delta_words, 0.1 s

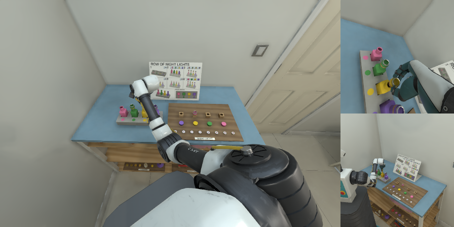R -177 520 538, 0 100 0, -69 0 73, 22, tips 15 27 124, 24 65 125, 6 64 125, -10 43 56, -22 42 51. Base. Head -32 49. Camera 680, 0 76 65, 100 0 0

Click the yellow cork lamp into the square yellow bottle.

R down 19 tipaway 0 close 15t503526491i498486495m500489495r500500500l501499500 B500500500
